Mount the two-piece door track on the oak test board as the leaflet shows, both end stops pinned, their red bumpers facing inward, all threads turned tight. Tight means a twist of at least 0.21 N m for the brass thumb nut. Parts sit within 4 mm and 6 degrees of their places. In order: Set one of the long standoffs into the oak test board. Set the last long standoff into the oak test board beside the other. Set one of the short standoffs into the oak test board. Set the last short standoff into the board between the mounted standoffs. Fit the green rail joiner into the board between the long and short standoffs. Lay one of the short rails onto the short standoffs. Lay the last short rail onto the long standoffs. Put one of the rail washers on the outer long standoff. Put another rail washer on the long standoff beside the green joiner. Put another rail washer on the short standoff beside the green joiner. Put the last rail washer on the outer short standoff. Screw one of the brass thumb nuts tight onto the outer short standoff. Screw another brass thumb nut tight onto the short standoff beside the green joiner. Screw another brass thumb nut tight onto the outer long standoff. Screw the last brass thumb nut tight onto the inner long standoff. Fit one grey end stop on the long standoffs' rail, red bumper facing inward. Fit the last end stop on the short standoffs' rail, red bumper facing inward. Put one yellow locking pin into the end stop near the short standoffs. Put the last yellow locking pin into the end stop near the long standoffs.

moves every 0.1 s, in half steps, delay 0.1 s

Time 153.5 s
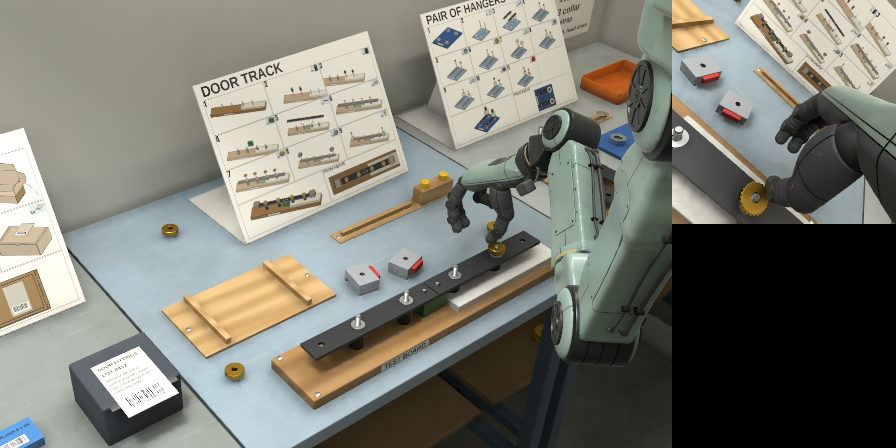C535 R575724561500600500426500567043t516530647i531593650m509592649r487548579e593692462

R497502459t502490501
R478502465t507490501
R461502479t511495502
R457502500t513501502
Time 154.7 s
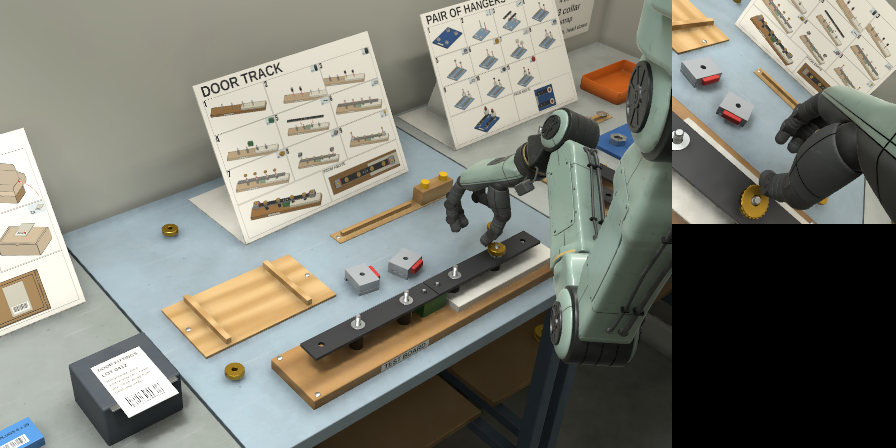C535 R574724561500600500426500567037t524537646i531593650m509592649r487548579e593692462

R504504456t492478503
R485504459t497471504
R473504469t502465505
R468504484t506462504
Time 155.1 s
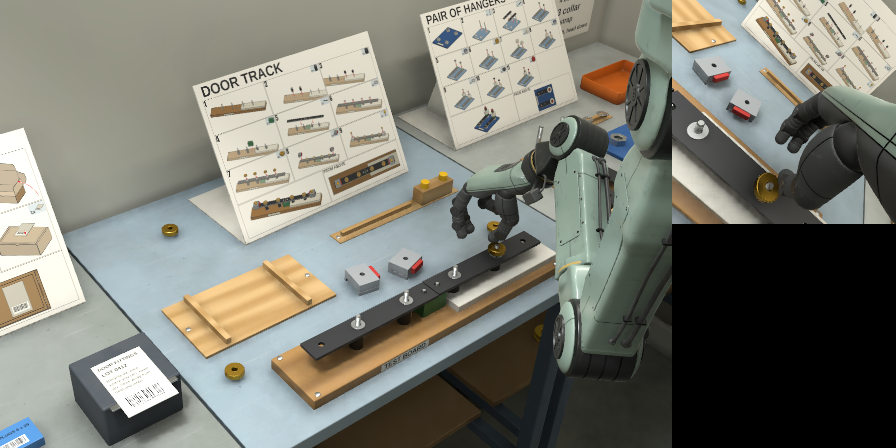C535 R572724557500600502425499567033t504541644i531593650m509592649r487548579e592693458

R470506499t514461504
R484506511t520464503
R502506521t525470503
R523506517t527475502
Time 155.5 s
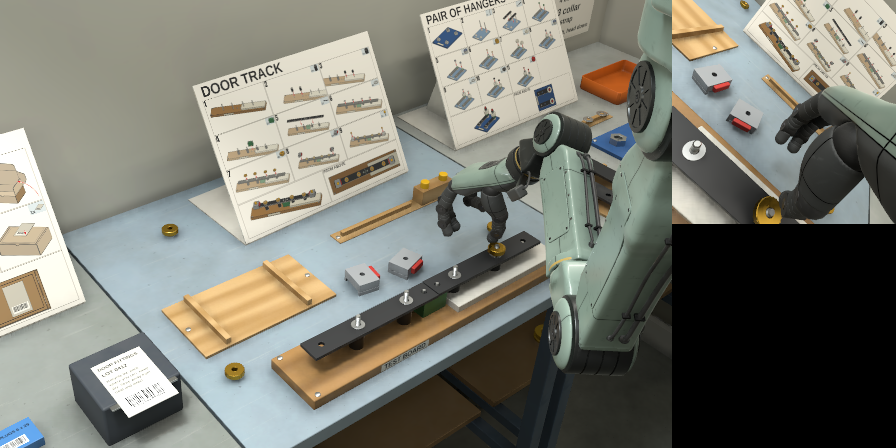C535 R568723561501600501424500565056t503517646i531593650m509592649r487548579e591692463

R538508503t526480500
R542508483t524482499
R537510464t519481499
R522510449t515476499
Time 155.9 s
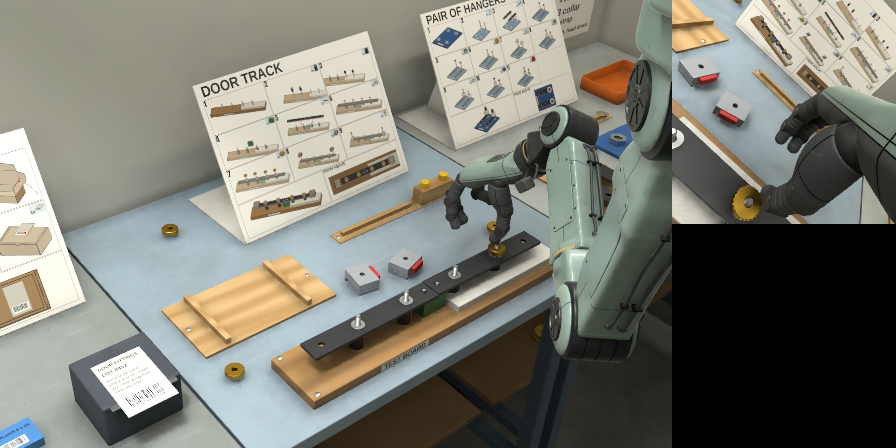C535 R573723563500600501425500566050t522524648i531593650m509592649r487548579e593691464

R509510439
R516510436t516464500
R528508436t520458500
R522510445t521454500
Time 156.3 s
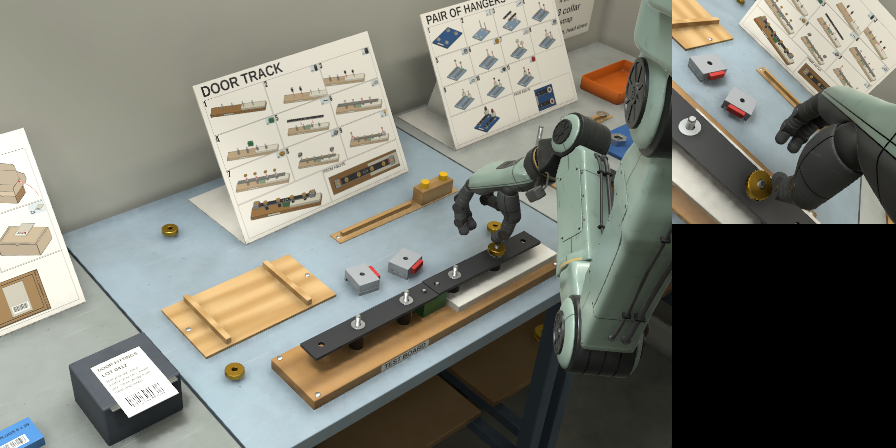C535 R577722558500600502425499566040t513534646i531593650m509592649r487548579e593693457

Rt508485499
R500502500t491516501
Rt489523502
Rt492519501
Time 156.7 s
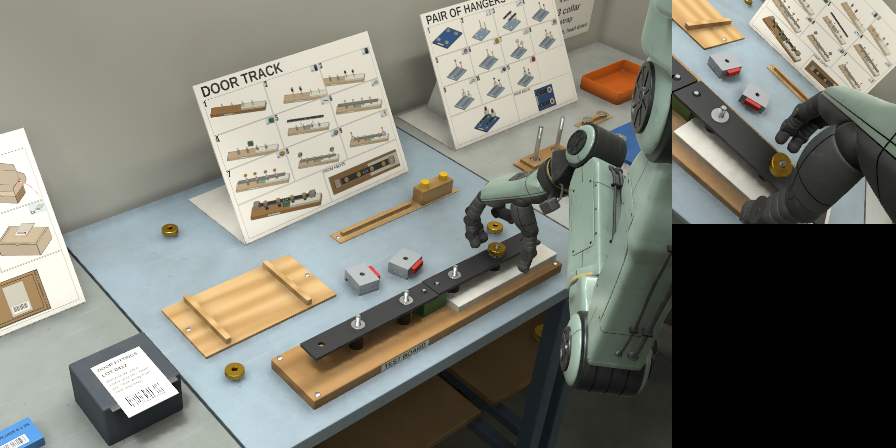C535 R579724552500600500426500567068t527505648i531593650m509592649r487548579e593694454

Rt494510500
R501496494
hold
hold
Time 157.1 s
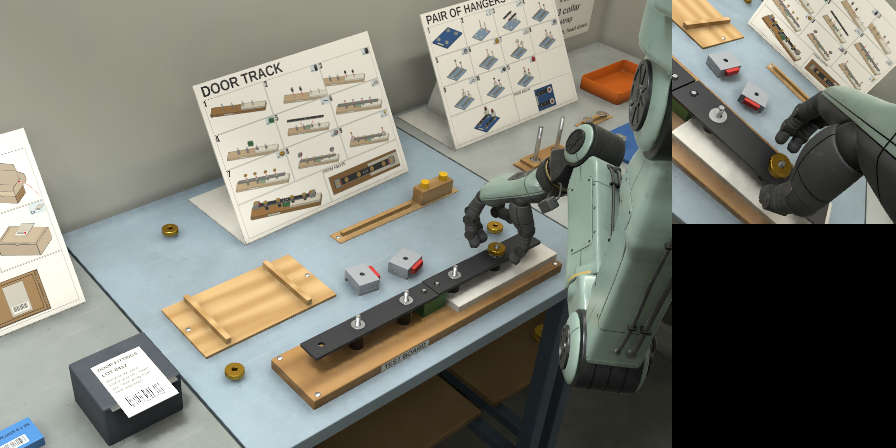C535 R579724551500600500426500567054t520519649i531593650m509592649r487548579e593694454

hold
hold
R500498498
R503498496t500502500i500497500m500497500
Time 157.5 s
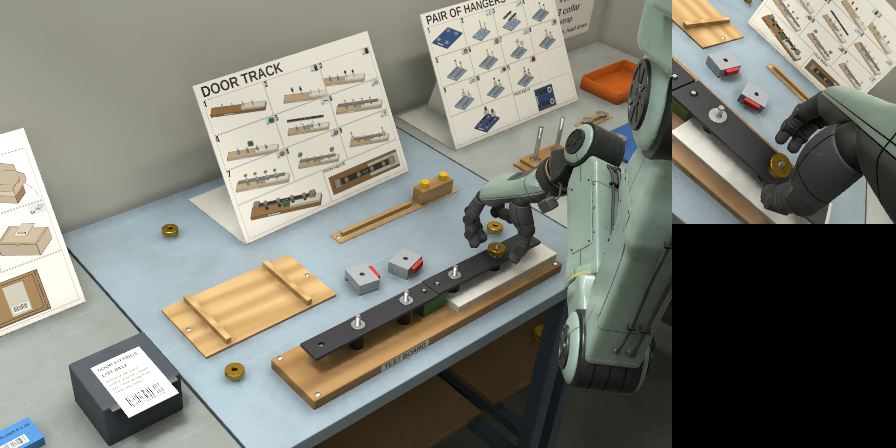C535 R579724552500600500426500567054t519520649i531593650m509592649r487548579e593694454

R507500495t500504500i500495500m500496500
R510502492m500496500
R512502488t500504500i500496500m500496500
R515500486t500504500i500496500m500496500
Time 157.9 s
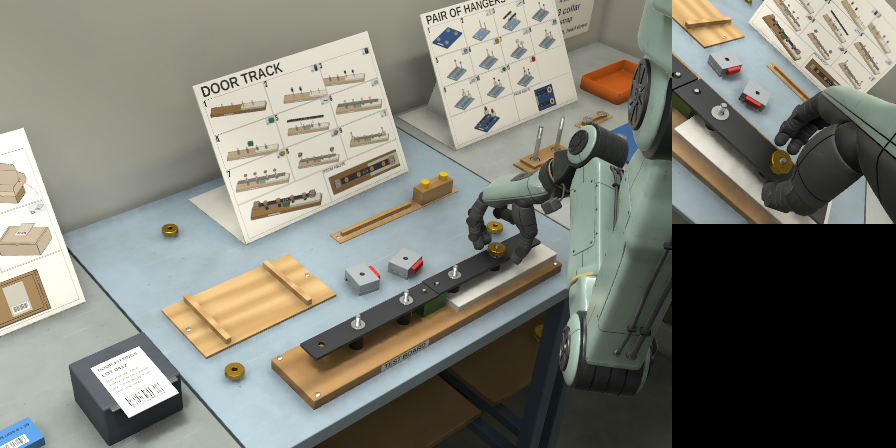C535 R580724550500600500426500567046t519523649i531588650m509588649r487548579e594694453

R515500486t500504500
R512500488498508500500i499497499m499497499
R511502486498524500500t501513497i498491498m499490497r500500497
R507502485500542500500t502524494i498484497m499483495r500500496
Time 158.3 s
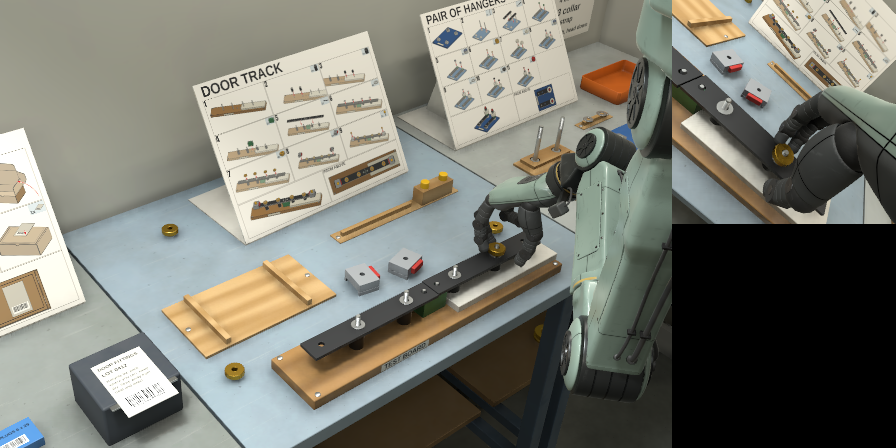C535 R582724548500600500429500570046t520527649i532592650m508593651r487548579e593695449

R503500484500558498500t503530491i497479496m499478494
R503502484498566498500t502521493r500500497
R505502485498566500500t500506497i497483496m500480494r500500497
R507502483498566500500t497471508i498497500m501491499r500500504
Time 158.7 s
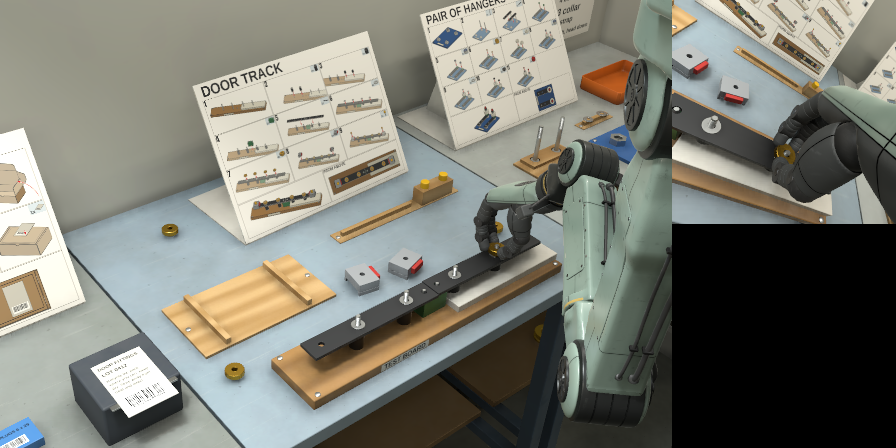C535 R580724547500600500464500593016t522554641i533587650m507592651r487548575e591696439

R505502485498564498500t497465508m501490499
R505500485500564498500t498471506i497497500m500487498
R502502488500564498500t500492501i496495500m500482497r500500502
R500504490498564498500t501503500i495492499m499479495
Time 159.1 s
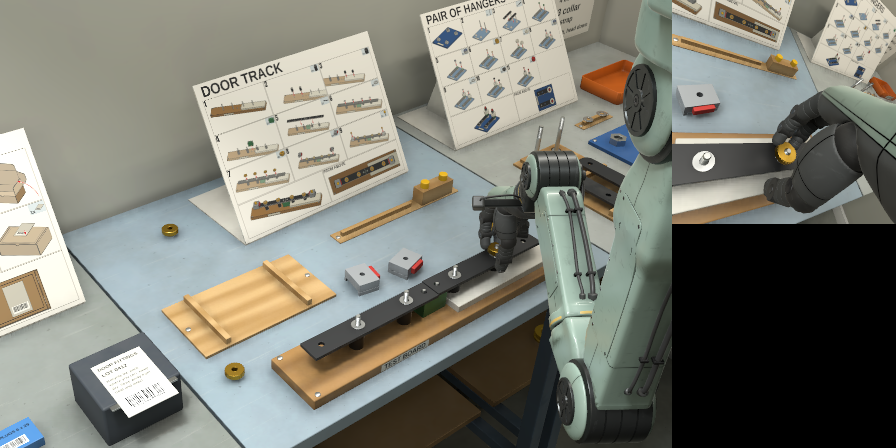C535 R578724546499600501508499600053t519522649i534591651m509597652r487548579e590696435

R496504489496566499500i495490499m499478495
R494504489496570499500t500503500i494488498m499477494
R490504490496572499500i495486498m499477494
R483502491496576497500t500501500i495484497m500479493
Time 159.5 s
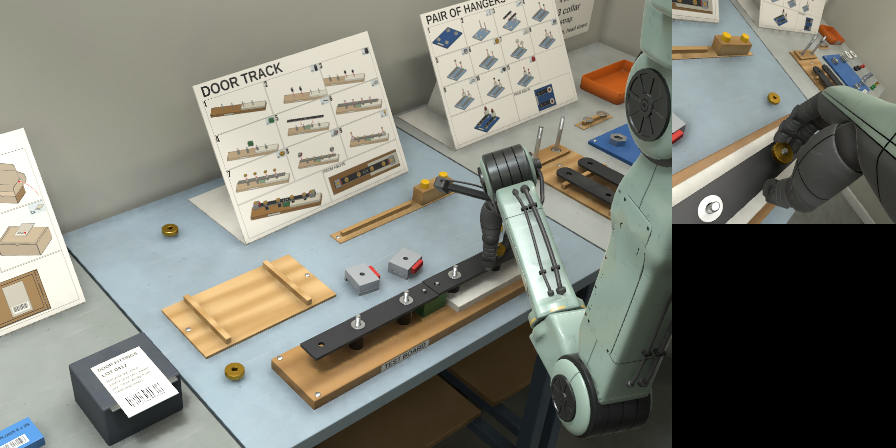C535 R577724547499600501554500584045t520527649i533592651m508590652r487548580e587696442

R481502492496578499500i495483497m500479493
R478502496498572500500i496481496m500479492
R478502496498562500500i496480496
R478500496498542500500i497478495
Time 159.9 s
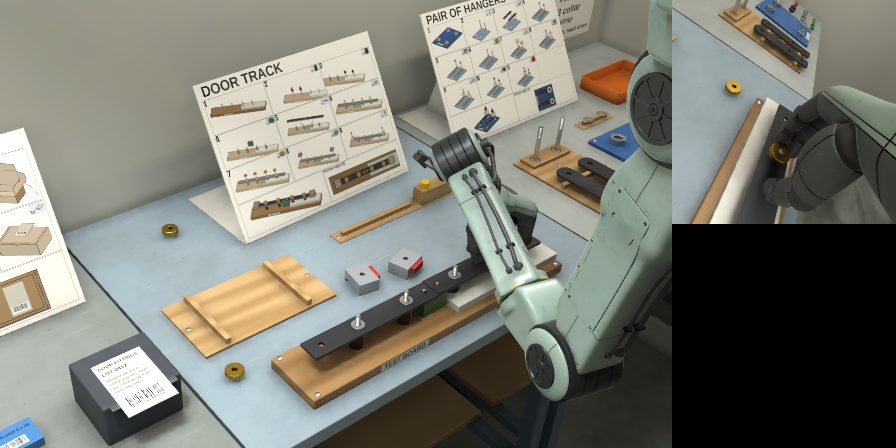C535 R576724549500600501590499543042t520527649i530592651m508585650r487548580e580693456

Ri497478495
Ri497476494
R481498492498500502500i497475494
Ri497474493m501486495
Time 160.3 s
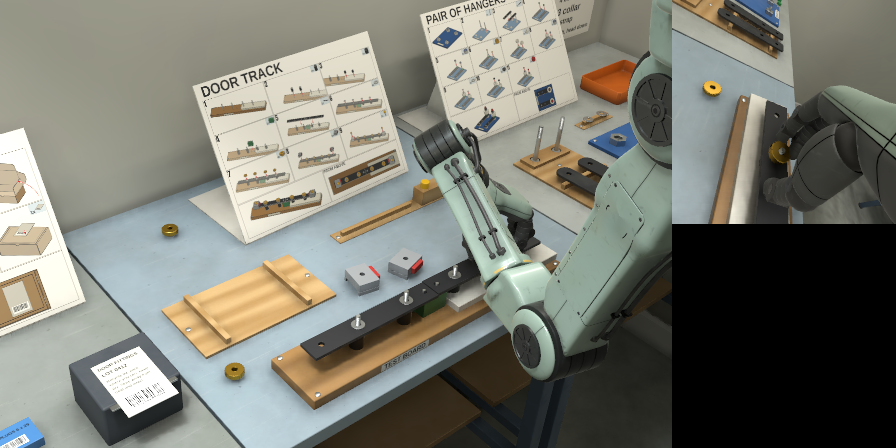C535 R576724549501600501595499531040t520527649i531592651m507582649r487548580e579692459

Ri496473493m501487495
R487500495i496472492m501488495
R498500500i496471492m501488495
R504498503498496502500i496471492m501490496
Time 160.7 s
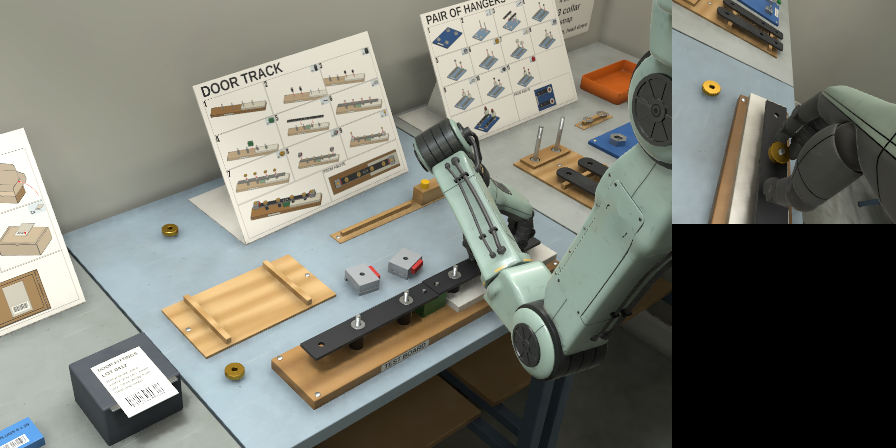C535 R576724549500600500595499531038t520527649i531589650m508580648r487548580e579692459

R507498507500494500500i496473492m501493497
R504498509500480500500m501497499
R501498508500460500500i497480493m501500500
R497496504500442498500t500502499i499484494m501503501
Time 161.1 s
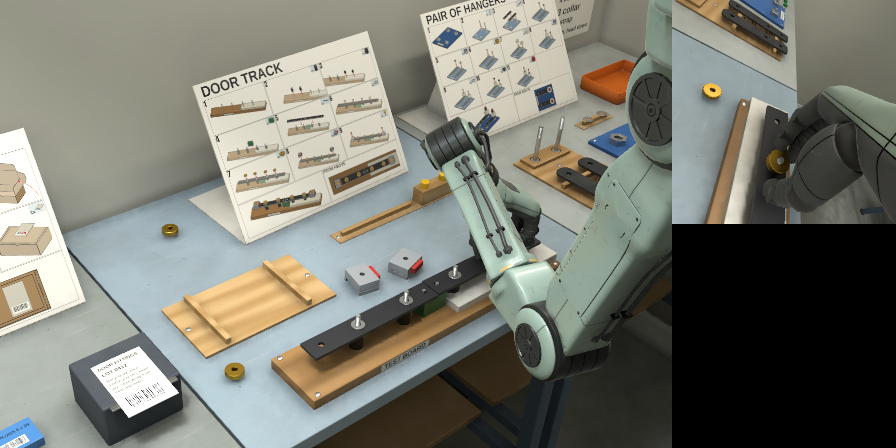C535 R579724551499600499591501541030t520526649i528576648m509574646r487548580e582693457

R494496499502428498500i499488496m501505502
R492498497502422500500i500491498m500507503
R494498497502424500500i500493498m499507502
R495500495502428500500t500499501i500495499m499505502
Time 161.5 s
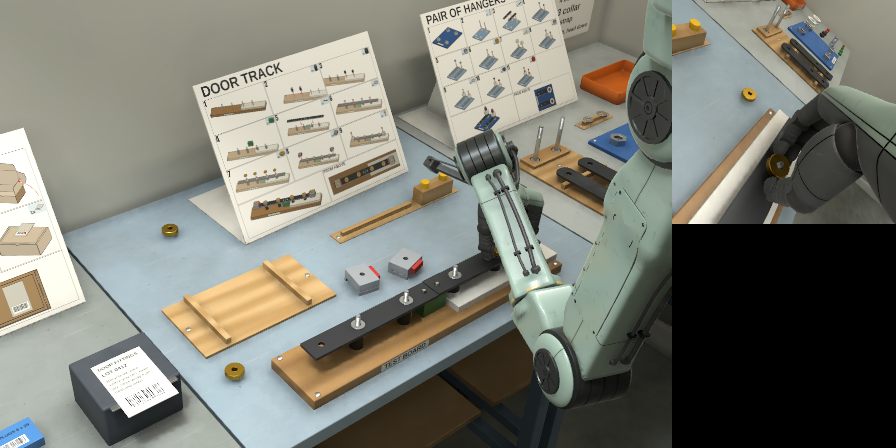C535 R579724552500600499558500582030t520528648i528574648m509580649r487548580e587695445

R495500495502430502500i501496499m499503501
R495500495500432502500i501498499
R497500495500434500500i501499500
R500500498502434500500i501500500
